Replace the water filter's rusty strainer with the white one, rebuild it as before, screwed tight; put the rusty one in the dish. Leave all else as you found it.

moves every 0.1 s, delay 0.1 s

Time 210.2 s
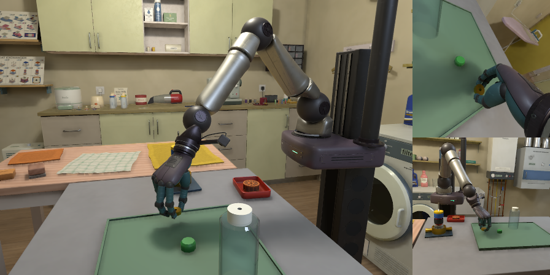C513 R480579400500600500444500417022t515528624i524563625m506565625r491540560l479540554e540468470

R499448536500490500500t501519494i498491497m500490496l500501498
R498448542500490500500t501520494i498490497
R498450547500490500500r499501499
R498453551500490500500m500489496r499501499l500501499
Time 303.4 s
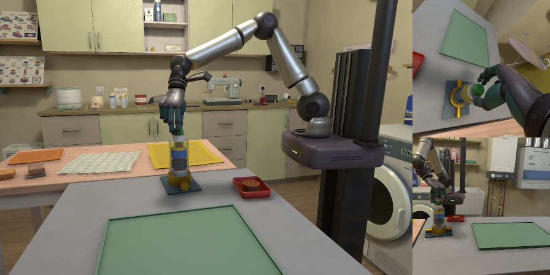C513 R476543466500600501494501400038t515520624i524573625m507573625r490540566l478539559e552456513

R501500502500428499500
R501501502501428499500
R501501501501430499500
R501500501501439499500
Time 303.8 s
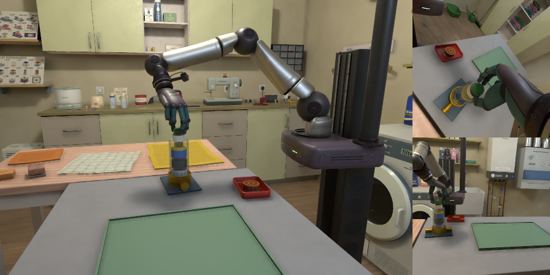C513 R475543466499600499568500427038t515520624i524573625m507573625r490540566l478539559e535470512

R501500500501451499500
R501499501501469499500
hold
R501500501
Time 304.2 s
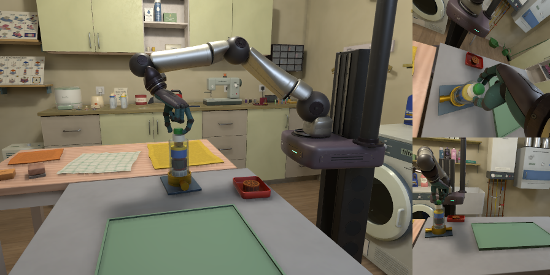C513 R475543466500600499598500478038t515520624i524573625m507573625r490540566l478539559e527478503

hold
hold
Rt500501500m500499500
Rt500504500i500496500m500495500
R502499501500501500500
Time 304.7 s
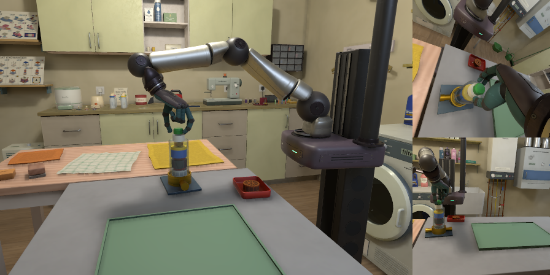C513 R475543466500600500598500483038t515520624i524573625m507573625r490540566l478539559e526479502

R502499501500503500500t500504500i500496500m500495500
R502499501500506500500t500504500i500496500m500501500
R501499501500516500500i500496500m500501500
R501500501500529500500t500503500i500499500
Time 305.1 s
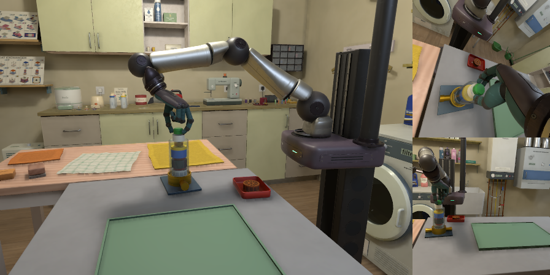C513 R476543466500600500598500480029t515525624i524569625m507569625r490540566l478539559e527478503

R501500501500545501500m500497499
R501499501500558501500t501510498i499495499m499493499r500500498l501500498
R502499501500567500500t503517495i498491498m499490497r500500497
R502498501499571500500t503519494l501500497
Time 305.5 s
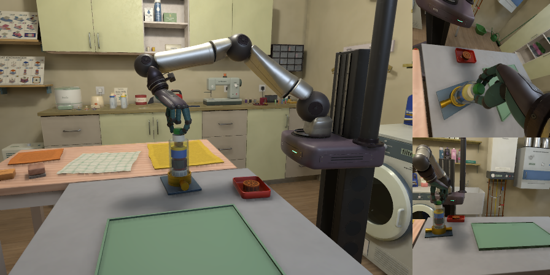C513 R475544466500600501581501442027t514526624i524568625m506568625r490540566l479539559e531473509

R502499501499572500500t503520494i499490497m500491497r500500497
R502498500499572501500r500500497l500500498
R502498500499573501500l500500498
R502499500499573501500r500500497l500500498
